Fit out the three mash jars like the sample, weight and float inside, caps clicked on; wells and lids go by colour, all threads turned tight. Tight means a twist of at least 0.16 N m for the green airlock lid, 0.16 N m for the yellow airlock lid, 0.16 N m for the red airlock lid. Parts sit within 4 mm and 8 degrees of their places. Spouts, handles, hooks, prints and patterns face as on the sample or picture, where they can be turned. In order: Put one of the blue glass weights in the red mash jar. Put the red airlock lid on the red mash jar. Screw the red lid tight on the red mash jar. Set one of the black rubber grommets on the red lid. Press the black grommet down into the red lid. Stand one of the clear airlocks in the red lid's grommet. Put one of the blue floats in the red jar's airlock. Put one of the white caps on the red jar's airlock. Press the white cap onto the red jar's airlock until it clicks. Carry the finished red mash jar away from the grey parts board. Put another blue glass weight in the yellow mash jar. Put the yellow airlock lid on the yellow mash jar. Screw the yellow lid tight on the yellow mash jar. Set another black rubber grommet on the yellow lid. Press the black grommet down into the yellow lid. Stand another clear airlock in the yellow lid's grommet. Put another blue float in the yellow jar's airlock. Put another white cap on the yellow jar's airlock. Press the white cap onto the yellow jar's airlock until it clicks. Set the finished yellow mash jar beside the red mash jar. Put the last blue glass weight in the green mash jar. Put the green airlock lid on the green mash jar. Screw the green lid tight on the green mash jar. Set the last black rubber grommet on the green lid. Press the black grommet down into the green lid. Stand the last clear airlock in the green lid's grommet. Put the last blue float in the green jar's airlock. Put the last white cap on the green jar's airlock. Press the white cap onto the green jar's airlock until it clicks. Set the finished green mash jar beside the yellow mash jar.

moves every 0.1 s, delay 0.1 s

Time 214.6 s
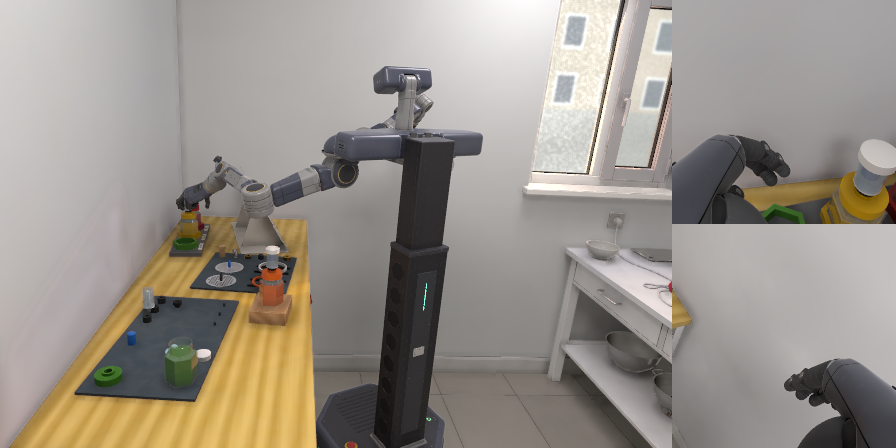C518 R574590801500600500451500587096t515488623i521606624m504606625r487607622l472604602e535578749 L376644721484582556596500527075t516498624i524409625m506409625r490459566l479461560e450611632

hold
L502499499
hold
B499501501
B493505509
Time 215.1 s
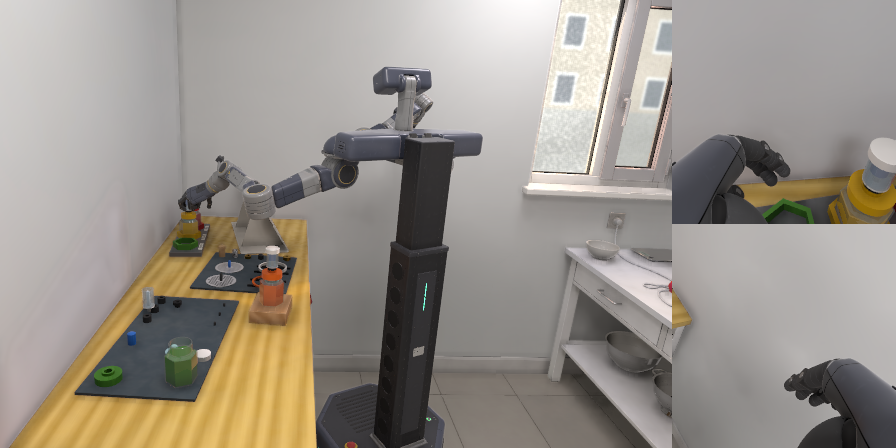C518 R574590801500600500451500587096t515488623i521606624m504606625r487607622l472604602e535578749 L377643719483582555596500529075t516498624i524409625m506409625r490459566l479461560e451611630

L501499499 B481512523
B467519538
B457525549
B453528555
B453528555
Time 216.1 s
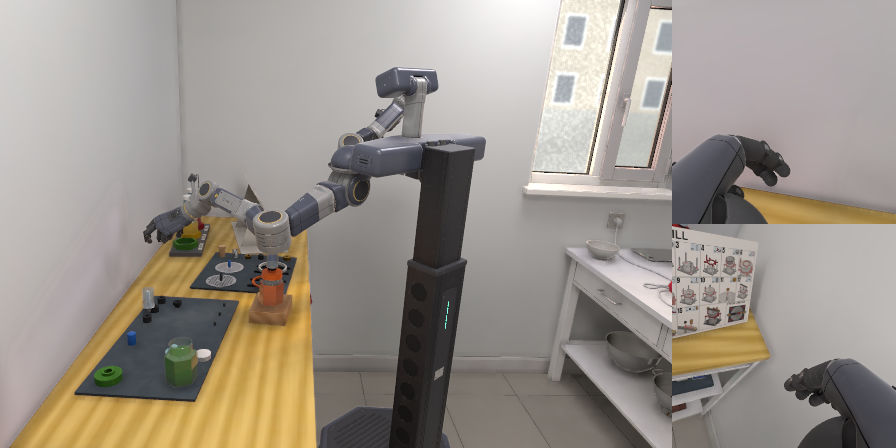C518 R545590759500600501430500571096t515488623i521606624m504606625r487607622l472604602e520578701 L376643628469581549584500554075t515498624i524409625m506409625r490459566l479461560e470611564

B484518524
B472529540
B464537550
B460541555
B461539553
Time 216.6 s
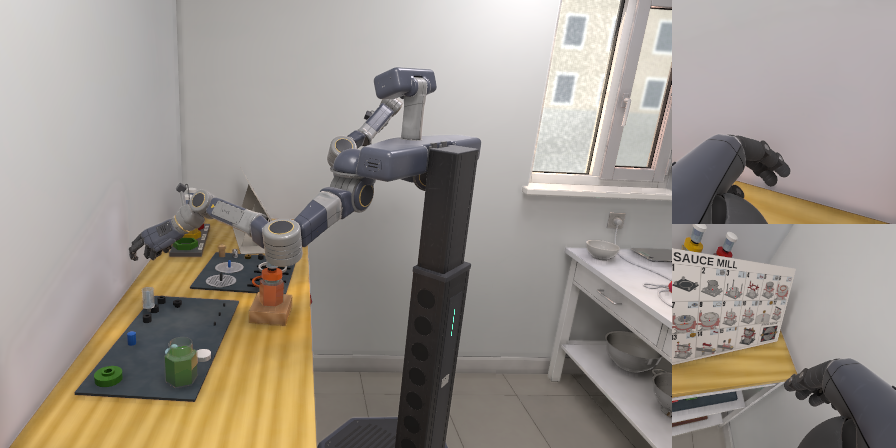C518 R529590737500600500421500561096t515488623i521606624m504606625r487607622l472604602e514578678 L379643586463582544577500564075t515498624i524409625m506409625r490459566l479461560e479611537

B466533546
B476524534
B488512519
hold
hold
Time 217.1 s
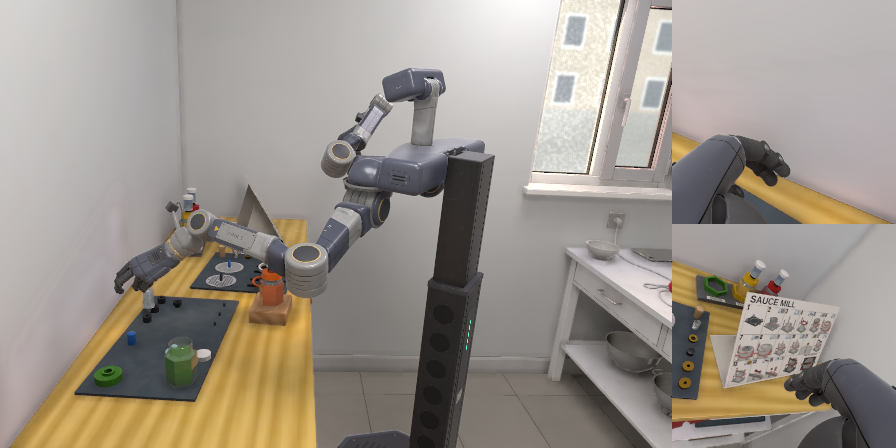C518 R517590711500600501414500551096t515488623i521606624m504606625r487607622l472604602e509578649 L388643542458581540568500573075t515498624i524409625m506409625r490459566l479461560e495611503

hold
hold
hold
hold
hold
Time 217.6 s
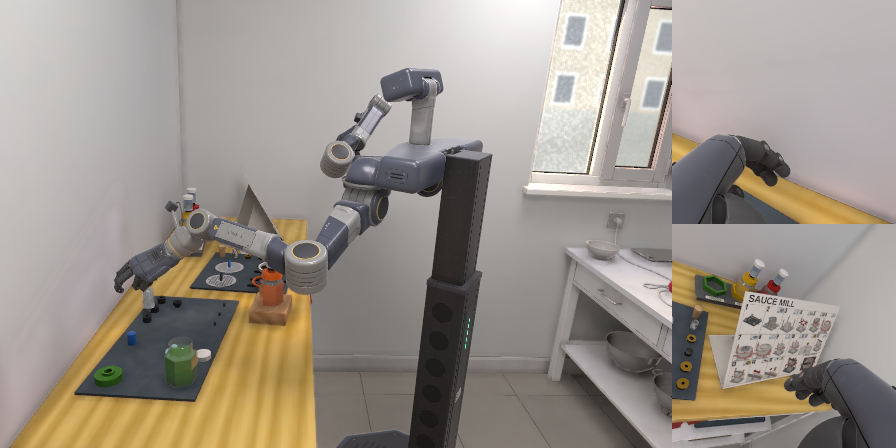C518 R517590713500600500414500551096t515488623i521606624m504606625r487607622l472604602e509578648 L387644543458582539568500573075t515498624i524409625m506409625r490459566l479461560e496611504

hold
hold
hold
L505503498499500498500t500492500i500508500m500509500
L508508496497499496500t500488500i500512500m500512500
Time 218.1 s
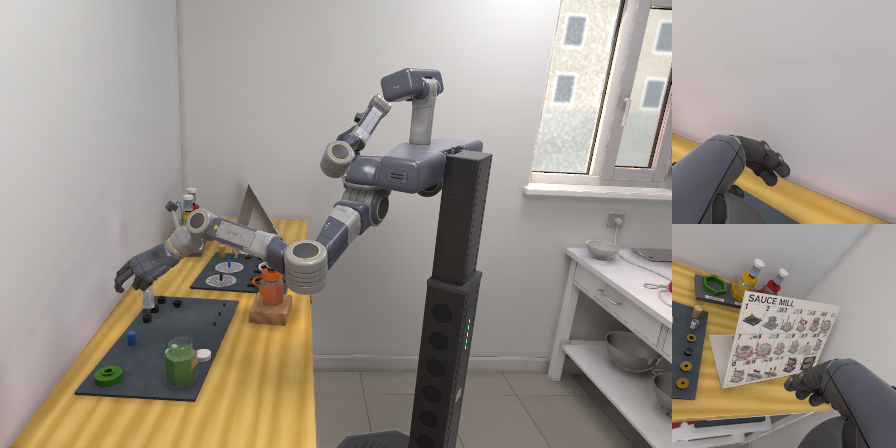C518 R517590713500600500414500551096t515488623i521606624m504606625r487607622l472604602e509578648 L388644544458582539568500573074t516498624i524409625m506409625r490459566l479461560e495611504

L511512496495498495500t499489500i500512500m500512500
L514516497493498493500t499489500i500512500m500512500
L516519497492498491500t500490500i500512500m500512500
L517520496492498490500t500491500i500507500m500507500e495495501
L517520495492498491500t500492500i500505500m500505500e494494502
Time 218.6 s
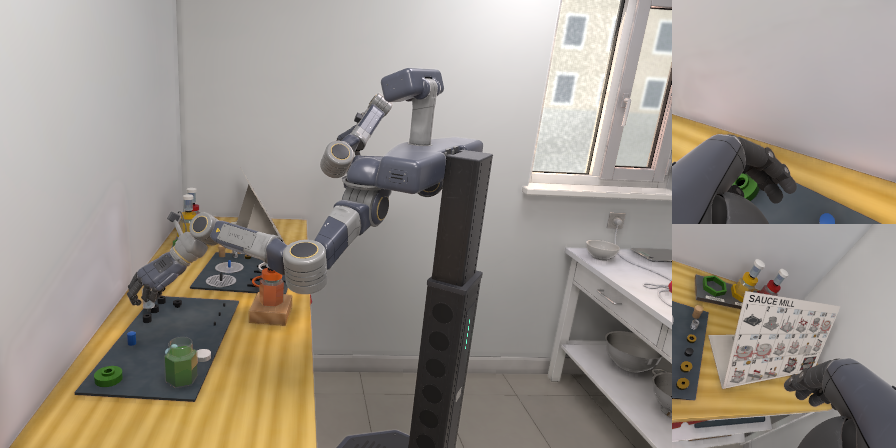C518 R517590713500600500414500551096t515488623i521606624m504606625r487607622l472604602e509578648 L394653541469591528565499576036t515480625i524429626m506430625r490459566l479461560e495610504

L517521495492498491500t500497499i500503499
L517521495492497490500t501488497i499509498m500508498r500500498l500500498
L516521495492497490500t500498500i500501500m500501500r500501500l500501500
L516520495492498491500t501488497i499504499m500505498r500500499l500500499
L516521496492498491500t500504501i501497501m500497501r500500501l500500501e491499505
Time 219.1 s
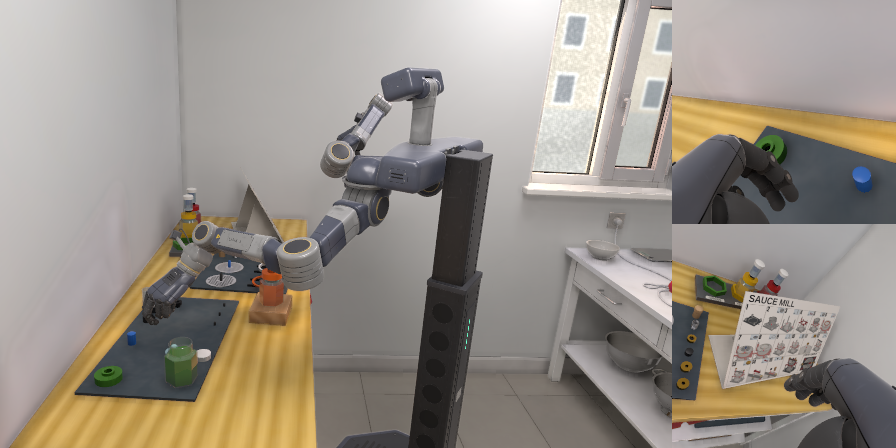C518 R517590713500600500414500551096t515488623i521606624m504606625r487607622l472604602e509578648 L403665537485598513562499579020t515470623i523436625m506435624r490460565l479461559e492609505

L516519496492498491500r500500501
L514517496493498492500
L511513497495498494500i500499500
L508509498496499496500
hold
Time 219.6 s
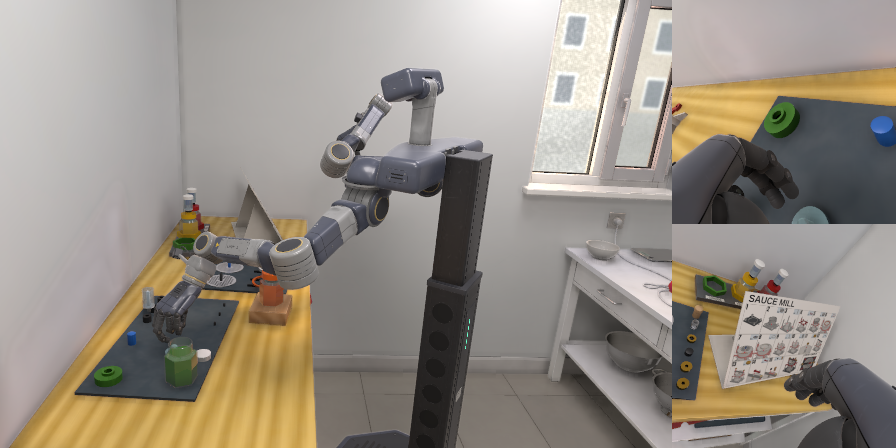C518 R517590713500600500414500551096t515488623i521606624m504606625r487607622l472604602e509578648 L411675535499600501559500581025t515473624i524434625m506433625r490460566l479461559e489610507

L502500500500500499500
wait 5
L501499500
hold
hold
L502505501
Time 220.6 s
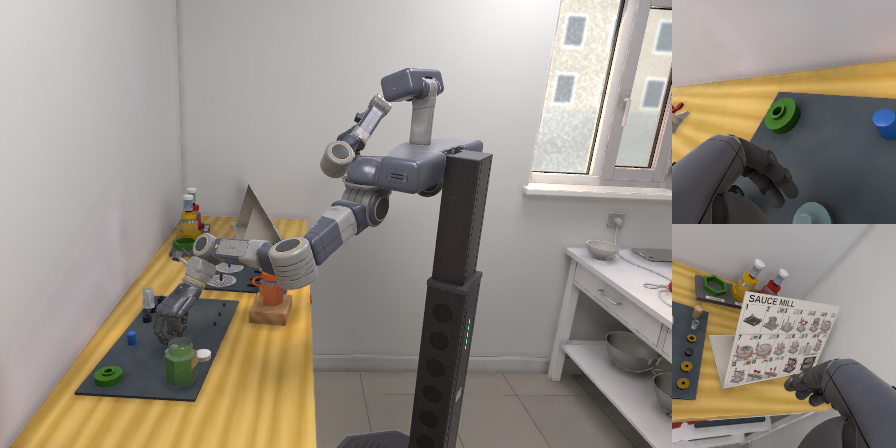C518 R517590713500600500414500551096t515488623i521606624m504606625r487607622l472604602e509578648 L411675535500600500559500581025t515473624i524434625m506433625r490460566l479461559e488610508

L502512501
L502514501
L502512501e498504503
L502507500
hold
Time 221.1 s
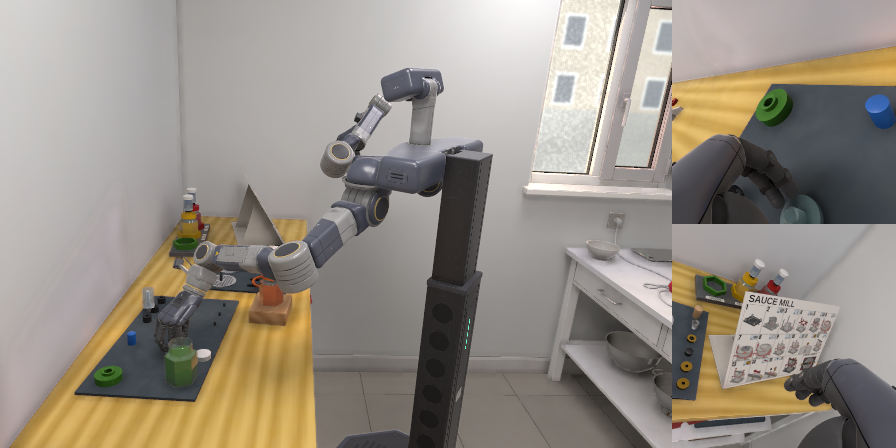C518 R517590713500600500414500551096t515488623i521606624m504606625r487607622l472604602e509578648 L411681535500600500559500581025t515473624i524434625m506433625r490460566l479461559e488613509

hold
hold
Lt500497500i500503500m500504500
Lt500496500i500504500m500505500
Lt500496500i500504500m500505500
Lt500496500i500504500m500505500
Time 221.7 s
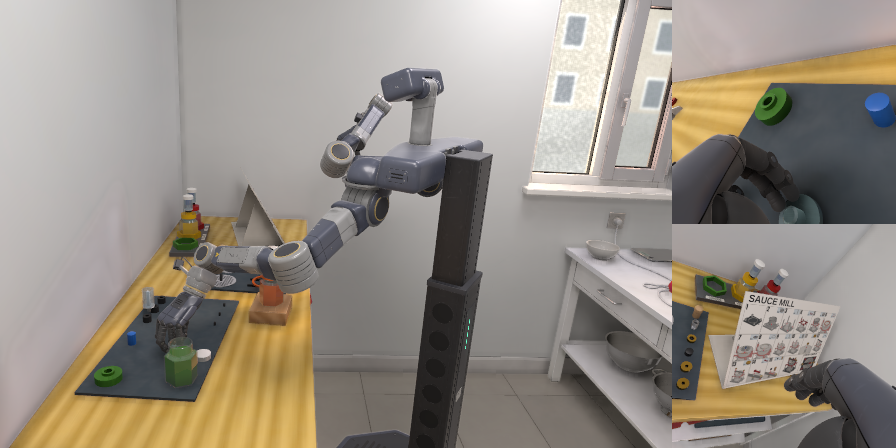C518 R517590713500600500414500551096t515488623i521606624m504606625r487607622l472604602e509578648 L412682535500600500559500581019t515470624i524437625m506437625r490460566l479461559e488613509

Li500504500m500505500
Lt499497500i500504500m500505500
Lt499497500i500504500m500505500
Lt500501500i500505500m500500499
Lt500501500i500505500m500499499
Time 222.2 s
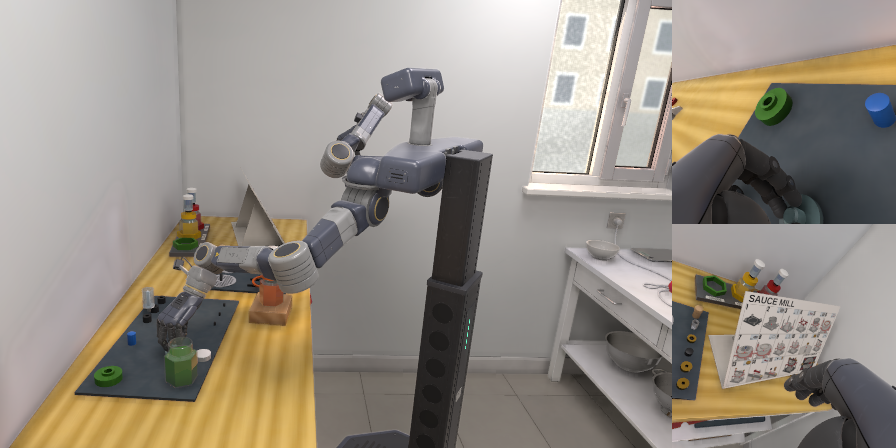C518 R517590713500600500414500551096t515488623i521606624m504606625r487607622l472604602e509578648 L412682535500600500559500581010t515468625i524442625m506443626r490460566l479461559e488613509

Lt500495499i499501500m500503499
Lt501487497i499502498m500507498r500500498l500500498
Lr500500497l501500497
L501498500t501488496i499504498r500500497
L501491499500499500500t500488496i499506498m499507497r500500497l501499497
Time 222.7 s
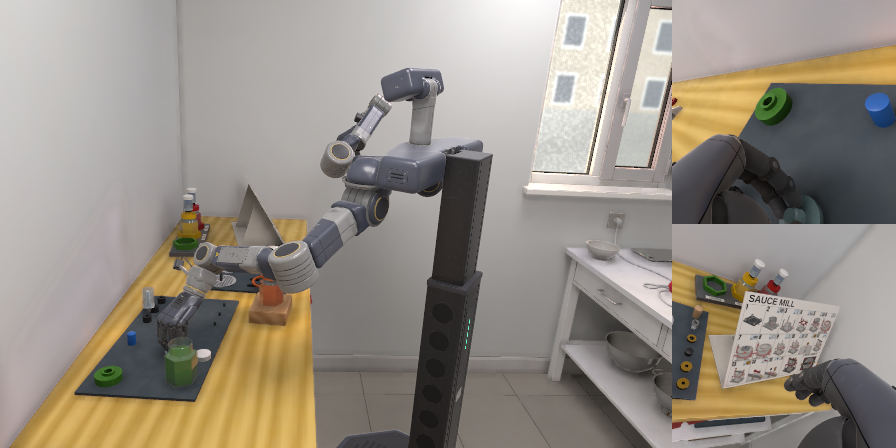C518 R517590713500600500414500551096t515488623i521606624m504606625r487607622l472604602e509578648 L412682535500600500559500581009t516466624i524443625m507443625r490460564l479461557e488613509

L502482497500497500500r500500497
L505471492500492500500r500500497l500500498
L508463487499488500500r500500497l500500498e499482495
L509458484499485501500
L510457481500484500500t501487496i498506498m500507497r500499497l500499498
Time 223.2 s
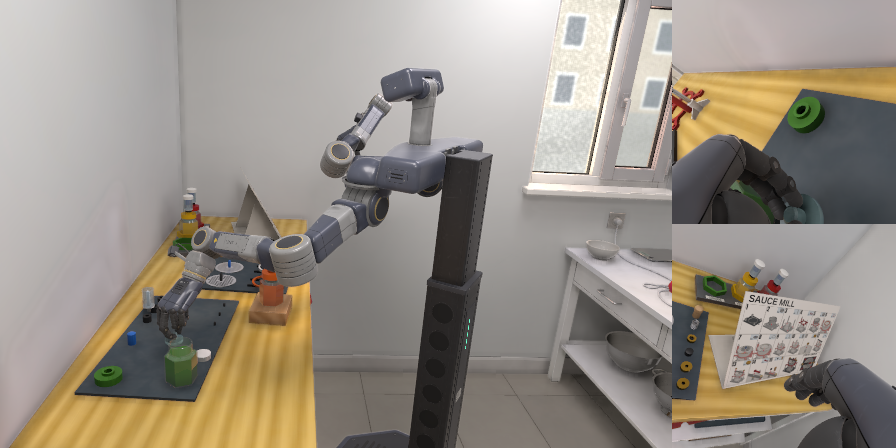C518 R517590713500600500414500551096t515488623i521606624m504606625r487607622l472604602e509578648 L413671531500600500550500587008t515466624i524443625m506444625r490460560l479460554e488608507

L513462476500483500500t501486495i498507497m500508496l500499498
L515468470500483500500t501484495i498508497m500509496e507485493
L516481467500485500500r499499499l500499499e512489491
L516494467500486500500e513496492
L514503474500490500500r500498499
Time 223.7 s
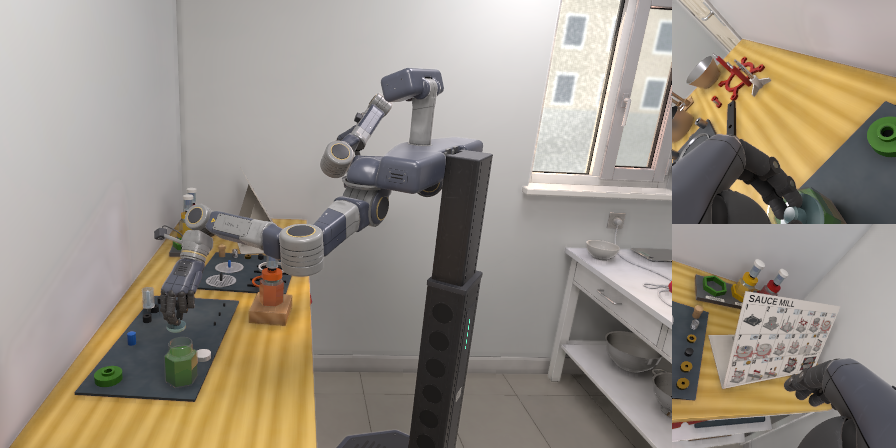C518 R517590713500600500414500551096t515488623i521606624m504606625r487607622l472604602e509578648 L420653515500600500519500598007t516466624i524443625m507444625r490459556l478459551e493601503

L509504483500494500500
L505503492499497500500
hold
hold
L501498501500500500500
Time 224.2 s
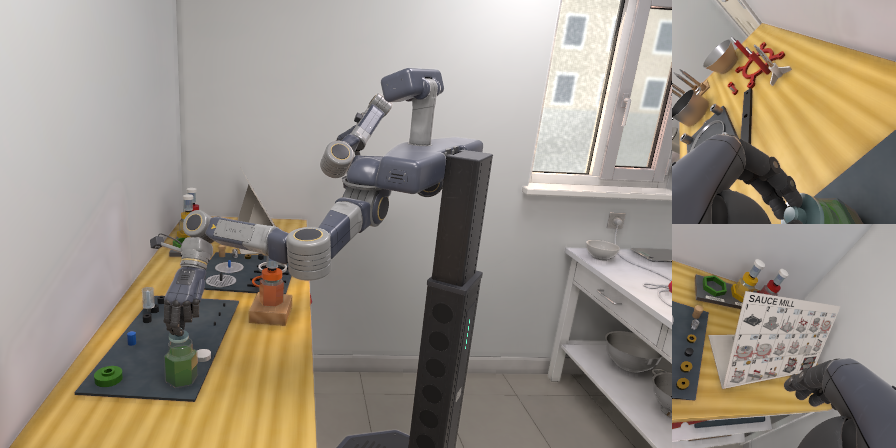C518 R517590713500600500414500551096t515488623i521606624m504606625r487607622l472604602e509578648 L424655509500600499510501599007t516466624i524443625m507444626r490457556l478458551e497601501

L502499500
L502504500500500499500
L503509501
L503511501
L502512501
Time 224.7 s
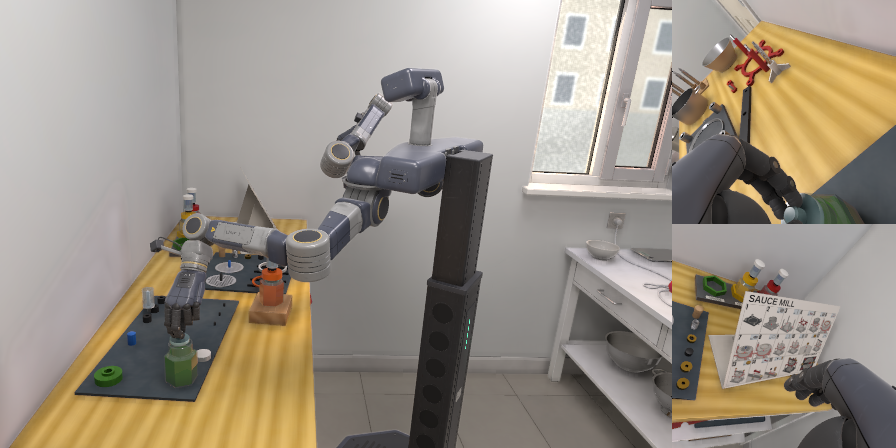C518 R517590713500600500414500551096t515488623i521606624m504606625r487607622l472604602e509578648 L424657509501600499510500599007t516466624i524443625m507444626r490457556l478458551e496603501

L502512501m499510495
L502510501
L501505500
L501501500
hold
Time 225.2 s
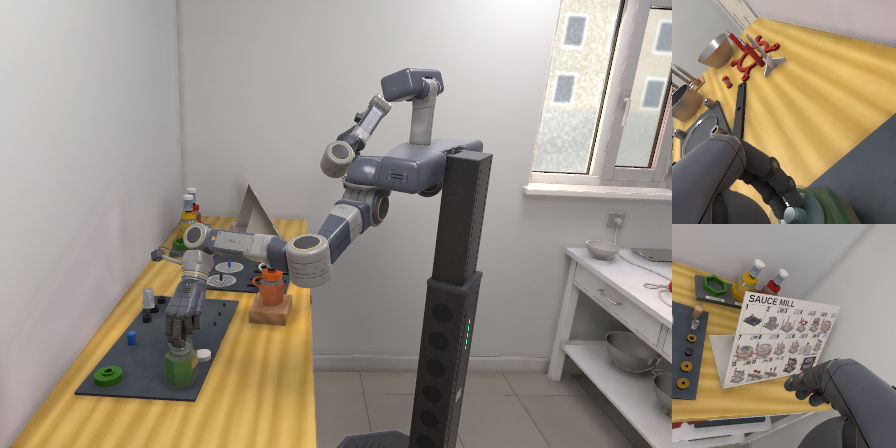C518 R517590713500600500414500551096t515488623i521606624m504606625r487607622l472604602e509578648 L424663509501600499510500599007t516466624i524443625m507444625r490457556l478458551e497606502

hold
Lt500488496i499506498m499508496
Lt500496499i500502500m500503499
Lt500501500i500499500m500499500
Lt500502500i500498500m500498500
Lt500502500i499497500m500497500
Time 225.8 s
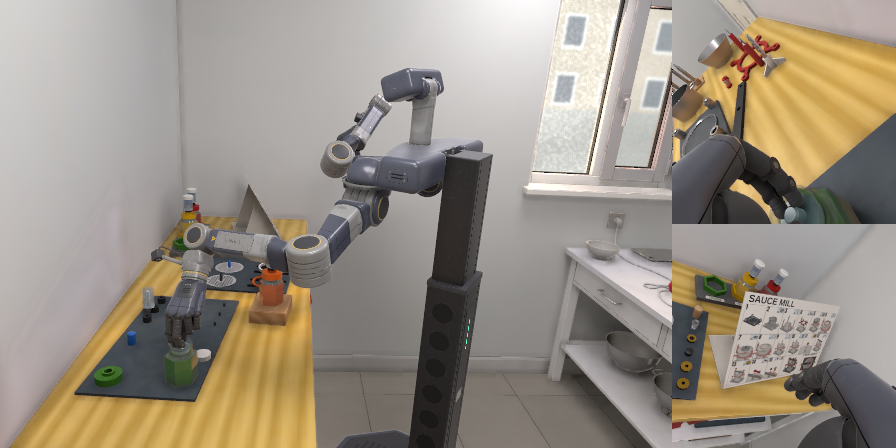C518 R517590713500600500414500551096t515488623i521606624m504606625r487607622l472604602e509578648 L424663509501600499510500599009t516467624i525443626m507444626r490457556l478458551e497606502

Lm500498500
hold
L502498500
hold
L501497500t500499500
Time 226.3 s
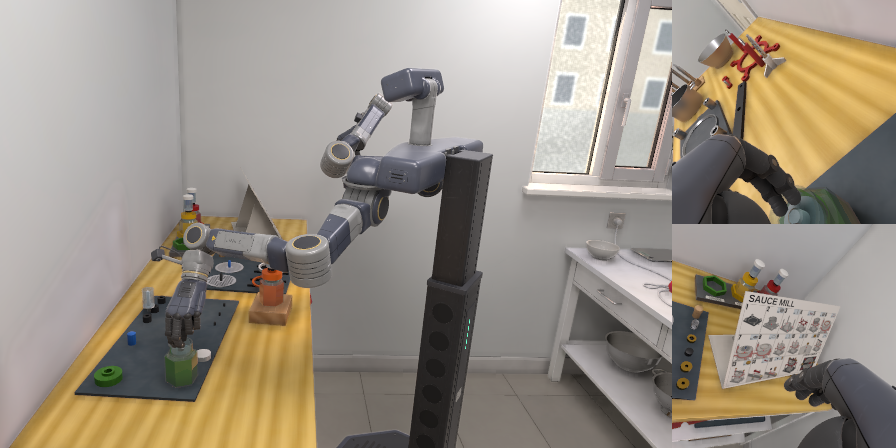C518 R517590713500600500414500551096t515488623i521606624m504606625r487607622l472604602e509578648 L424662509501600499510500599014t515469624i524440626m507441626r490457556l478458551e497606502

L501496500m500498500r500500501l500500501
L501492501m500497500r500501504l501502502
L502489501m500498500l501503503e497492500
L502488501i500499500r500503504l500501502
L502490500r500501505l500501505
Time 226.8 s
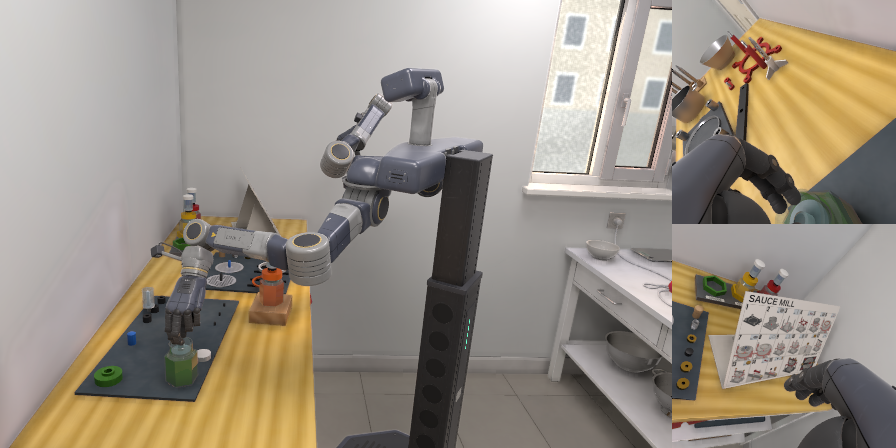C518 R517590713500600500414500551096t515488623i521606624m504606625r487607622l472604602e509578648 L424660509501600499510500599014t516468624i524440626m507438626r490458559l479460553e497604501

L501493500l500500505
Lr500499503
Lr500500502
Ll500500501
L501499500t499504500i500496500m500496500r500501501
L497499500500501500500t499512500i500488500m500488500
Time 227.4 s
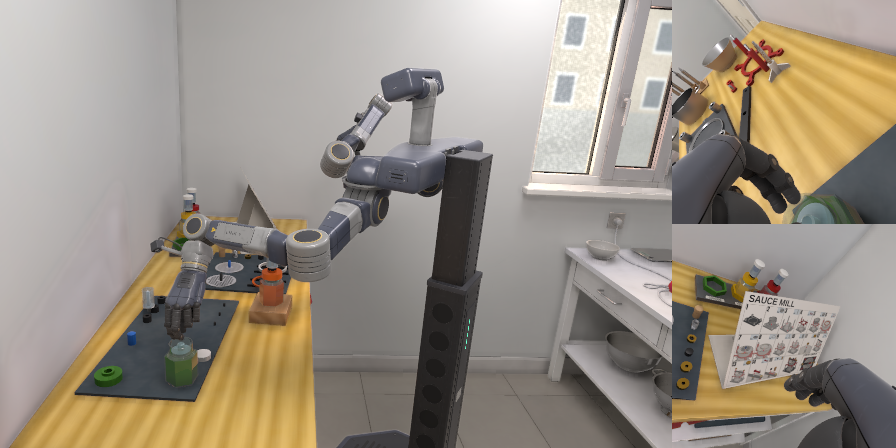C518 R517590713500600500414500551096t515488623i521606624m504606625r487607622l472604602e509578648 L424657509501600499510500599015t516468624i524439626m507438626r490459565l478461559e497603501

L492498500500502500500t500520500i500480500m500480500
L487498499500503500500t500522500i500478500m499478500
L482500499500504500500
L478504499500506501500
L475508499500507501500
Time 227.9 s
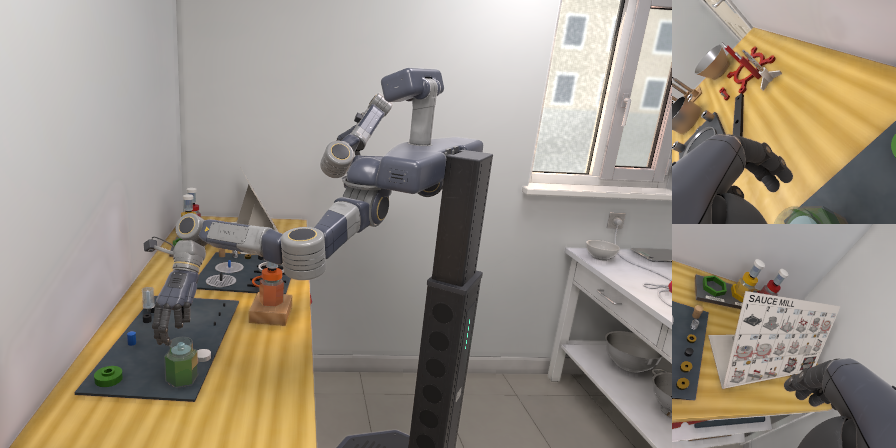C518 R517590713500600500414500551096t515488623i521606624m504606625r487607622l472604602e509578648 L419657509501600500514500599060t515490625i524415626m506415626r490460566l478461559e493602503

L474512498500507500500e485502510
L474514498500507500500e482501512
L474514498500507501500
L474515499500507501500
L474515499500506501500
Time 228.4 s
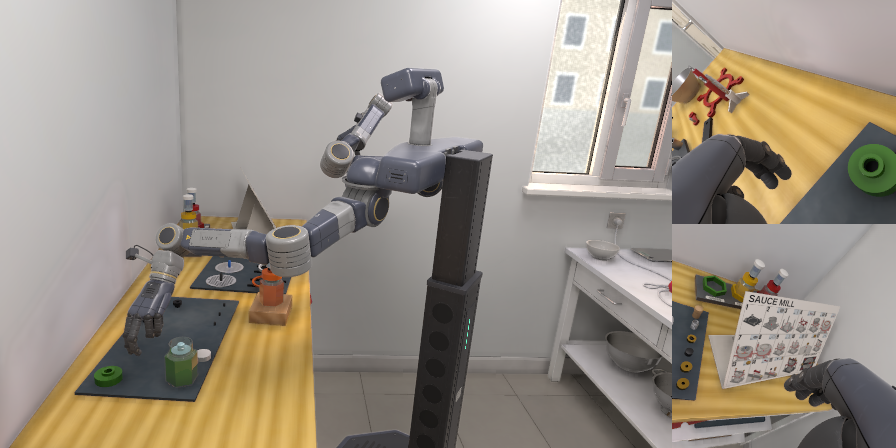C518 R517590713500600500414500551096t515488623i521606624m504606625r487607622l472604602e509578648 L403664507501600500527500596068t515495624i524412626m506411626r490460566l478461559e485604508

L474514498500506501500
L475514498500507501500
L477513499500507501500
L481512499500505501500
L485509499500504501500
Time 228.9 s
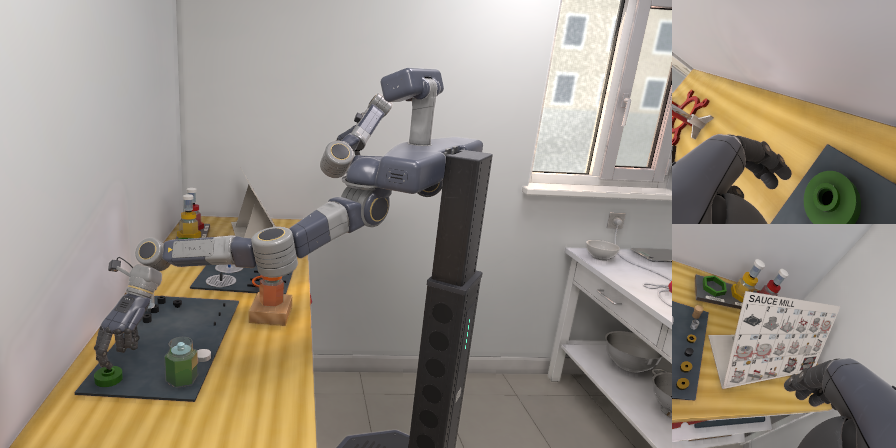C518 R517590713500600500414500551096t515488623i521606624m504606625r487607622l472604602e509578648 L389672506501600500539499592068t515494624i524412626m506411626r490460566l478461559e476608517

L489506499499503501500
L493503500499502501500
L498501500
hold
hold
